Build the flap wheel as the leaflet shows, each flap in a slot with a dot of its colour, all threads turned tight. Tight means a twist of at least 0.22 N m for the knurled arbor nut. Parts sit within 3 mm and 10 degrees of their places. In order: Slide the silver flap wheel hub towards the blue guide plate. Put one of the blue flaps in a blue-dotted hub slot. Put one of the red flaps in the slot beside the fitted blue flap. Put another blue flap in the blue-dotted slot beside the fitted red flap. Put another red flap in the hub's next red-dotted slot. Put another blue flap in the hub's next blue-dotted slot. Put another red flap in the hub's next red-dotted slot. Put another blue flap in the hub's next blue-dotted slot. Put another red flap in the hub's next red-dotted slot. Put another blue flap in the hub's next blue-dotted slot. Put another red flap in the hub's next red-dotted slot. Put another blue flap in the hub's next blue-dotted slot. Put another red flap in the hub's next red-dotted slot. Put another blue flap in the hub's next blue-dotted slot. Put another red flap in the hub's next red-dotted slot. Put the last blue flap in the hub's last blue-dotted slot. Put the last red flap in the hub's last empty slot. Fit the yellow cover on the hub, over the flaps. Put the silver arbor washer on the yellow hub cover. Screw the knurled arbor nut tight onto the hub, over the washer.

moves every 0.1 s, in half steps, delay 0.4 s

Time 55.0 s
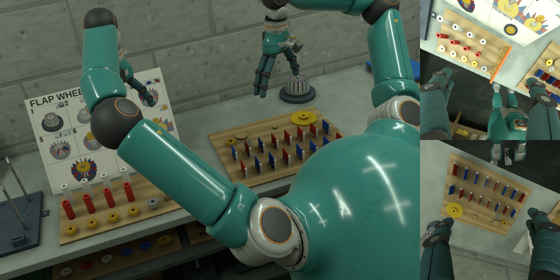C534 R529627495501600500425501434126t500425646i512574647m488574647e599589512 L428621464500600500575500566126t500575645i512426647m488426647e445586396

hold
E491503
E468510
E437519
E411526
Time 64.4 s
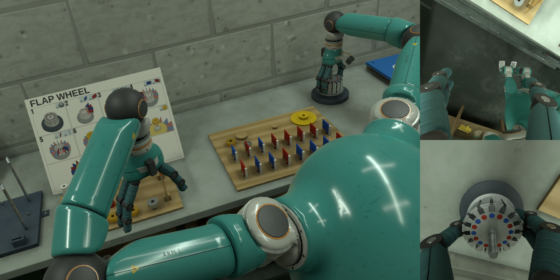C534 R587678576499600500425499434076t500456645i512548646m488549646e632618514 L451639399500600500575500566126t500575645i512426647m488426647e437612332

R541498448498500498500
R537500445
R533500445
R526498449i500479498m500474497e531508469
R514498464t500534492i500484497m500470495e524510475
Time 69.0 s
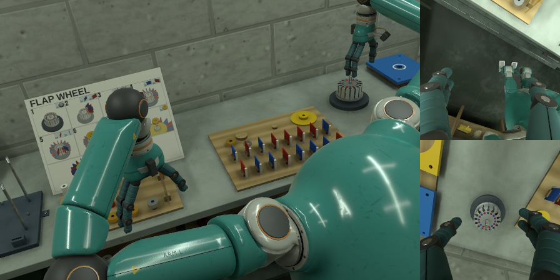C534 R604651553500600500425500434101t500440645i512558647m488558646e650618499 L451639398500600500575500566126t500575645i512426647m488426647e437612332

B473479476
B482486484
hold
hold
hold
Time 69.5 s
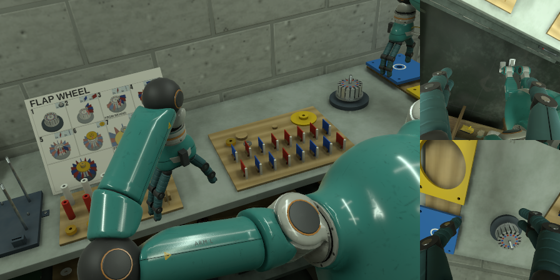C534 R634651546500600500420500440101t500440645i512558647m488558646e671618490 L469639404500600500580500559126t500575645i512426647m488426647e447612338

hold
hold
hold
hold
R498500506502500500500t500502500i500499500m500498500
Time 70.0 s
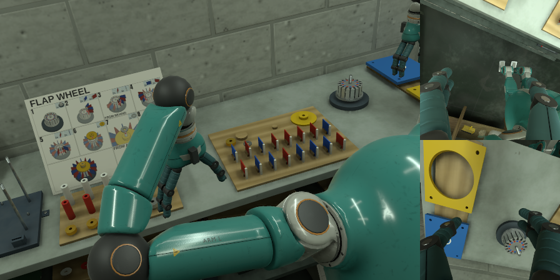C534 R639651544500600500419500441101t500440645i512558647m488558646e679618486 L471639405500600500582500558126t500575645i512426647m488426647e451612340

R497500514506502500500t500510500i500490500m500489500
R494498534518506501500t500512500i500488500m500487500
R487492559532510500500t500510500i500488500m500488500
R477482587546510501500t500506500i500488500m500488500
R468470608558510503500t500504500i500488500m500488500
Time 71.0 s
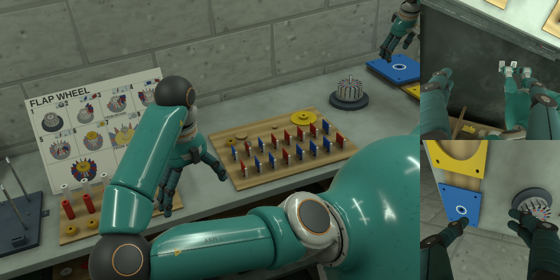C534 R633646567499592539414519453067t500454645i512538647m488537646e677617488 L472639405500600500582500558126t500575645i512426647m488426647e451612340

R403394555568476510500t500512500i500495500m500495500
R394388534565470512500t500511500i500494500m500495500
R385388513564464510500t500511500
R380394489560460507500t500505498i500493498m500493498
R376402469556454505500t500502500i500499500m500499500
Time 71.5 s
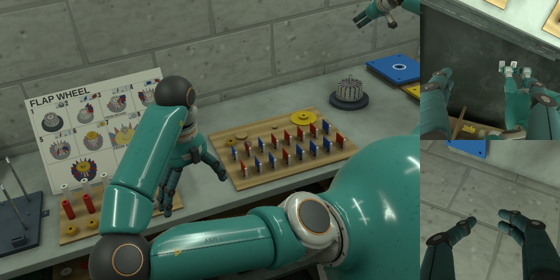C534 R612621592485551585415538463034t500469645i512521647m488520647e673616493 L472639405500600500582500558126t500575645i512426647m488426647e451612340

R373410447554450503500t500504499i500496499m500497499
R370424428550446501500t500512497i500492498m500493498e481494513
R373442411546444497500t500499500i500501500m500501500
R378456395545442491500t500498502i500504501m500504501
R387482383539440486500
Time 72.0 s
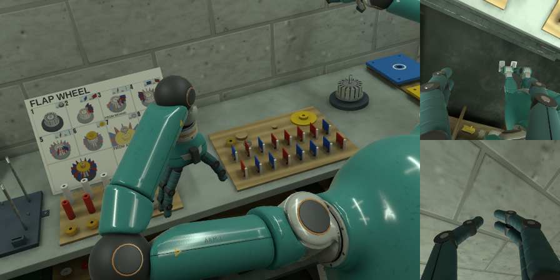C534 R580592591450500587426553458018t500480644i512515646m488515646e667615498 L472639405500600500582500558126t500575645i512426647m488426647e451612340

R395498374537440482500
R407518368533440478500
R420536365532440474500
R434558366530442466500
R449576373528444462500
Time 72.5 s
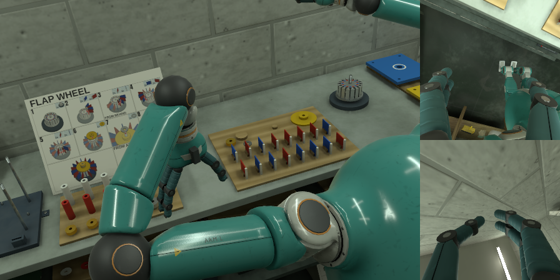C534 R546580562413477544456575451017t500482645i512516646m488516646e662614502 L472639405500600500582500558126t500575645i512426647m488426647e451612340

R467590382526448457500
R482602393527450453500
R499608406527454447500
R514614423527460443500
R529616442527464441500
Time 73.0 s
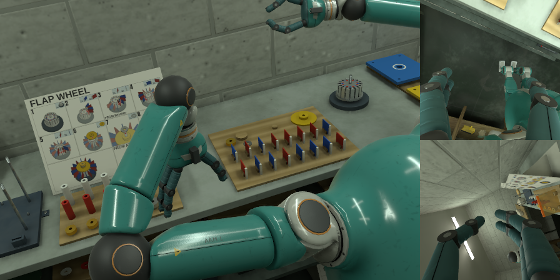C534 R528595525401501488505593465018t500482646i512517646m488517646e656608503 L472639405500600500582500558126t500575645i512426647m488426647e451612340

R542614458530468440500e471494510
R553608479532474438500
R562602496532480436500
R571586514536486436500e474488506
R576574528538492438500
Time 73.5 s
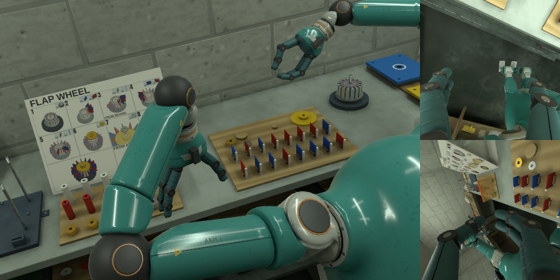C534 R533626502425553460558582500018t500482646i512517646m488517646e649603505 L472639405500600500582500558126t500575645i512426647m488426647e451612340

R578556543537498440500
R575538550537502444500e476490503
R563520548533504456500
R548510537526506467500
R529502522517504481500
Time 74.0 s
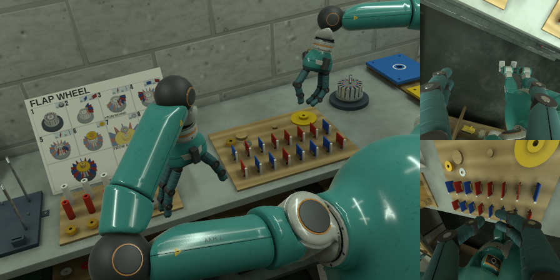C534 R553652506474594477590532530018t500482646i512517647m488517646e643601507 L472639405500600500582500558126t500575645i512426647m488426647e451611340

R513502511509502490500
R504508504
R500516500
R500532500
R500548500
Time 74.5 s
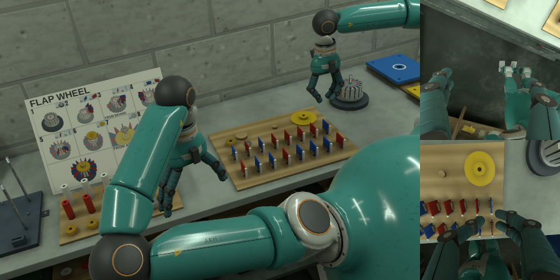C534 R567656516504600501595495529018t500482646i512517647m488517646e639599507 L472639405500600500582500558126t500575645i512426647m488426647e451612340

R500556500
R500552500
R500538500500500500500e496504504
R500522500
R500508500
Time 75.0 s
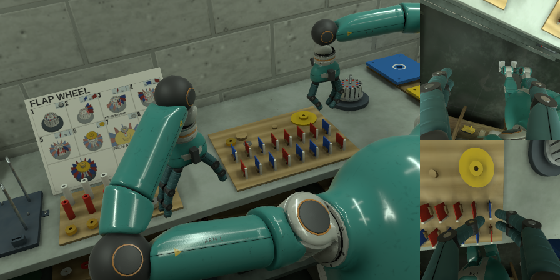C534 R567664517506600502595494529018t500482646i512517647m488517646e639601508 L472639405500600500582500558126t500575645i512426647m488426647e451612340

R500504500
hold
hold
hold
hold
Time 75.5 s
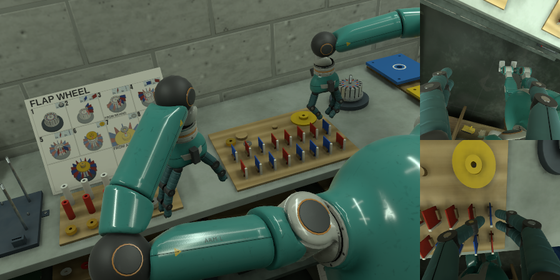C534 R567671517506600502595494529018t500482646i512517647m488517646e638603509 L472639405500600500582500558126t500575645i512426647m488426647e451612340

hold
R502508500
R504518500
R504522500
R504522500
R502522500
R502522500
R500516500
R500510500t500505500i500496500m500497500
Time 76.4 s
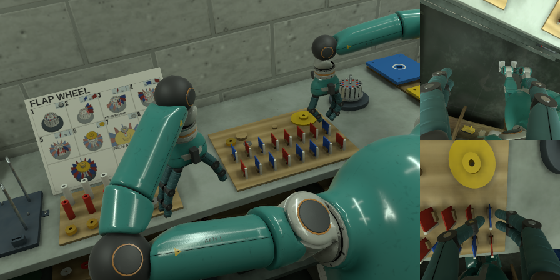C534 R568674517506600502595494529018t500482646i512517647m488517646e638604510 L472639405500600500582500558126t500575645i512426647m488426647e451612340

Ri500495500m500496500
Rt500505500i500495500m500496500
R500500500t500505500i500495500m500496500
Rt500505500i500495500m500496500
Rt500505500i500495500m500496500
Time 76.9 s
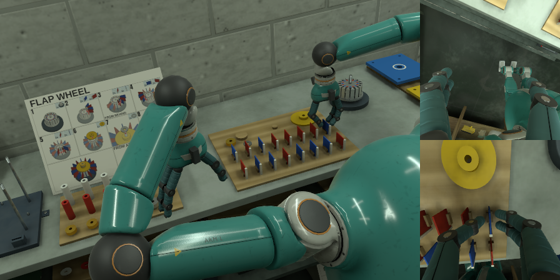C534 R568679517506600502595494529016t500483646i512516647m488517646e638605510 L472639405500600500582500558126t500575645i512426647m488426647e451612340

Rt500505500i500495500m500496500
Rt500501500i500499500m500496501
Rm500498500
Rt500506497i500495498m500498498
Rt500510495i500492497m500495497
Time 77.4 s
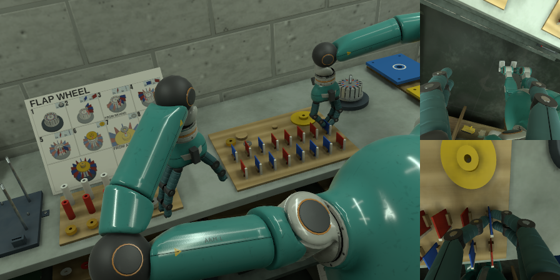C534 R568679517506600502595494529002t500491646i512509647m488511646e638605510 L472639405500600500582500558126t500575645i512426647m488426647e451612340

Rt500513494i500490496m500493497
Rm500493497
R500492500t500511495m500493497
R500480500
R500462500
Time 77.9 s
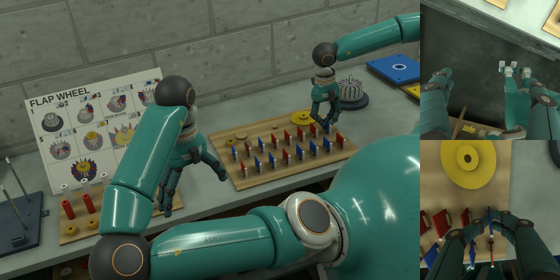C534 R568679517506600502595494529000t500492646i512508647m488509646e638605510 L472639405500600500582500558126t500575645i512426647m488426647e451612340

R502446502500496500500
R506438508500486500500
R509438521500470500500e509484488
R518450539500446498500
R525464556502424498500
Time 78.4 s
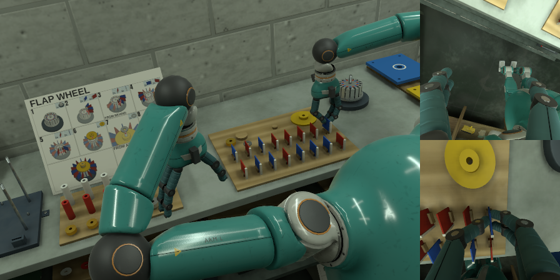C534 R568675517506600502595494529000t500493645i512508647m488509646e639604510 L472639405500600500582500558126t500575645i512426647m488426647e451612340

R530482566502410498500
R534494570500402498500
R534500572500400498500e522514497
R534500572502400500500e518510497
R532500570502400500500e514512499
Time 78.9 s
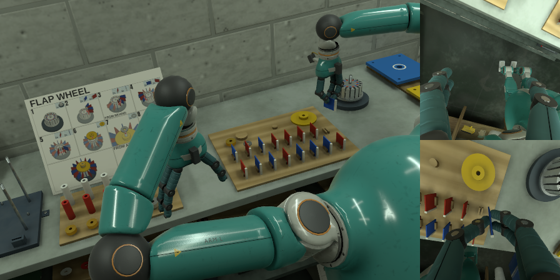C534 R572660525505600504577494563000t500493645i512508647m488509646e643603508 L472639405500600500582500558126t500575645i512426647m488426647e451612340

R532500568502404498500e506512502
R527500558502416498500
R521500545502434500500
R512502527500460500500
R505502512500482500500
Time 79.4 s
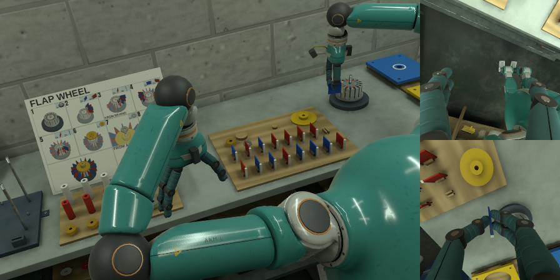C534 R580660544499600506496494600000t500493645i512508647m488509646e648607507 L472639405500600500582500558126t500575645i512426647m488426647e451612340

R500504502
R500506500
hold
hold
hold
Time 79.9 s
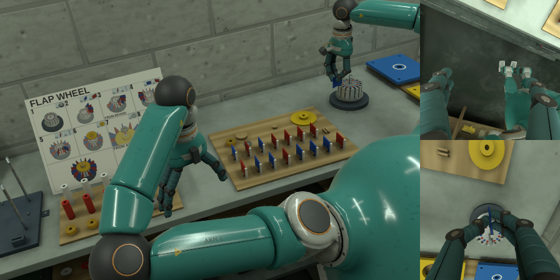C534 R585660554497600504448494585000t500493645i512508647m488509646e648609508 L472639405500600500582500558126t500575645i512426647m488426647e451612340

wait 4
R504502500504504500500
R506504498506508502500
R504506498
R502506500
R500508500
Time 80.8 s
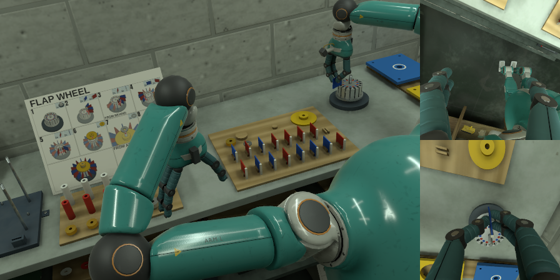C534 R585661554497600505448494585000t500493645i512508647m488509646e648609508 L472639405500600500582500558126t500575645i512426647m488426647e451612340

R500510500
R500512500
R500514500
R500510500
hold
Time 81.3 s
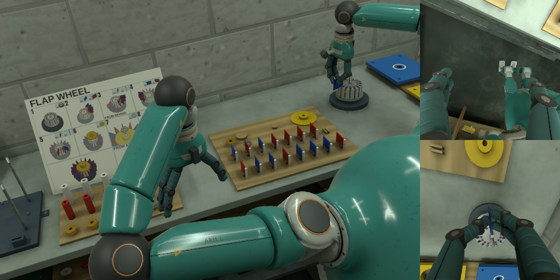C534 R586662554496600508451491587000t500493645i512508647m488509646e650610508 L472639405500600500582500558126t500575645i512426647m488426647e451612340

hold
R500512500t500510496m500492497
R500524500
R500530500
R500530500
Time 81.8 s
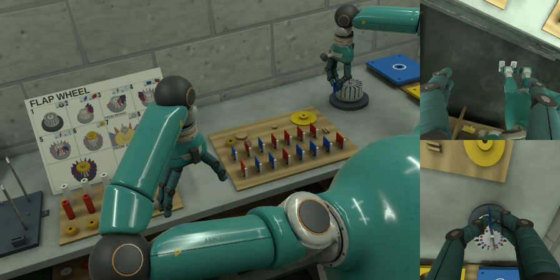C534 R586665554496600507451491587000t500493645i512508647m488509646e650611508 L472639405500600500582500558126t500575645i512426647m488426647e451612340

R500522500
R500514500t500507497i500492497m500494498
Rt500503499i500497499m500498499
Rt500499500i500501500m500501500
Rt500498500i500502500m500502500
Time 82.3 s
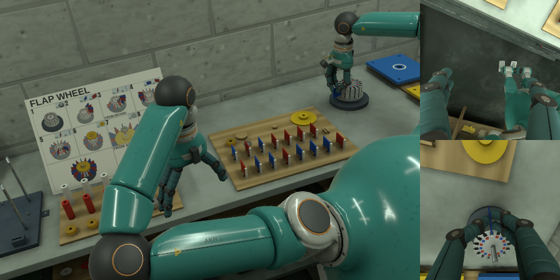C534 R586671554496600507451492587000t500493646i512507647m488509646e651612508 L472639405500600500582500558126t500575645i512426647m488426647e451612340

Rt500497500i500503500m500503500
Rt500497500i500504500m500503500
Rt500496500
Ri500502500m500499500
Ri500500499m500499500
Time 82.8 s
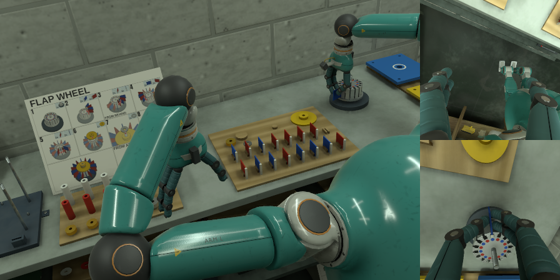C534 R586672554496600507451491587002t500491646i512509647m488510647e651613508 L472639405500600500582500558126t500575645i512426647m488426647e451612340

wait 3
R500496500
R500488498500502500500
R496476494500508500500
R489466487500516500500t500497499i500504500m500504500
R476468469498538500500t500495499i500505500m500505500e488478497
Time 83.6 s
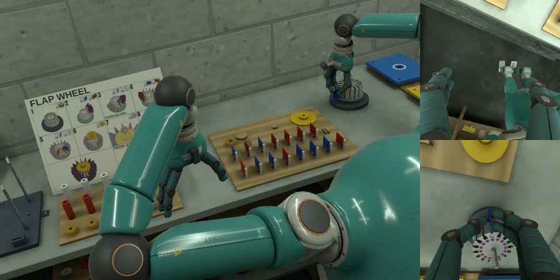C534 R586672554496600507451491587008t500486646i512512646m488512647e651613508 L472639405500600500582500558126t500575645i512426647m488426647e451612340

R465476452498560500500
R456486437498578500500t500498500
R450498431498588500500
R446500429498592502500
R446500427498594502500e460474504
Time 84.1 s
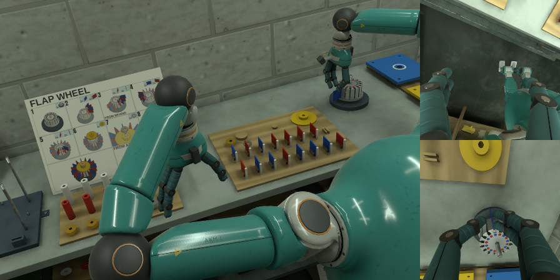C534 R583666551497600508465492593013t500484645i512515646m488514647e649610508 L472639405500600500582500558126t500575645i512426647m488426647e451612340

R446500425498594502500
R448502427498594502500
R450510431498590502500
R455520439498580502500e456482501
R467532454498558502500
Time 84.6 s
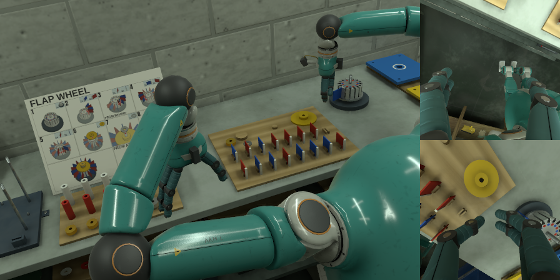C534 R570664532503600507543492590018t500482645i512517646m488517647e641605509 L472639405500600500582500558126t500575645i512426647m488426647e451612340

R480536471500538502500
R491530487500518500500
R498516498498506500500
R500506500
R500502500
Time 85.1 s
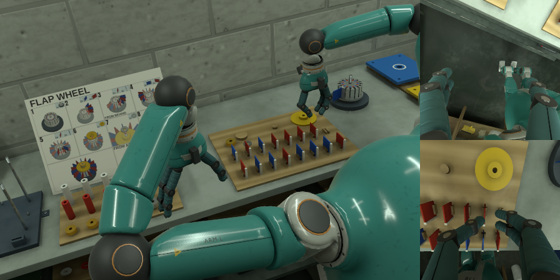C534 R559668515507600503593493537018t500482645i512517646m488517647e629600510 L472639405500600500582500558126t500575645i512426647m488426647e451612340

hold
hold
hold
hold
hold
R502512500
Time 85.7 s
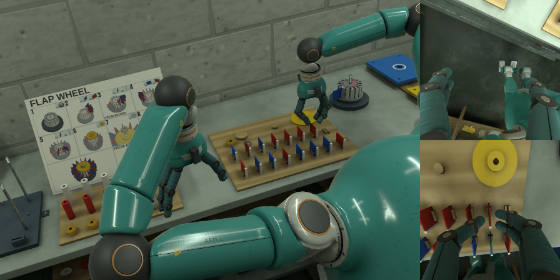C534 R557673513507600502595493529018t500482645i512517646m488517647e627601511 L472639405500600500582500558126t500575645i512426647m488426647e451612340

R502524498
R502528498
R500524500
R500516500
R500508500t500504500i500496500m500496500
R498504500m500495500
Rt500505500i500495500m500495500
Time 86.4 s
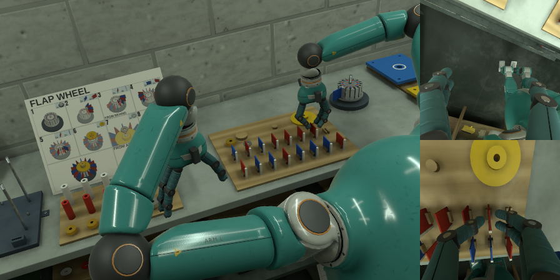C534 R558677513507600502595493529018t500482645i512517646m488517647e627602512 L472639405500600500582500558126t500575645i512426647m488426647e451612340

Rt500505500i500495500m500495500
Rt500504500i500495500m500495500
Rt500505500i500495500m500495500
Rt500505500i500495500m500495500
Rt500502500i500495500m500496500
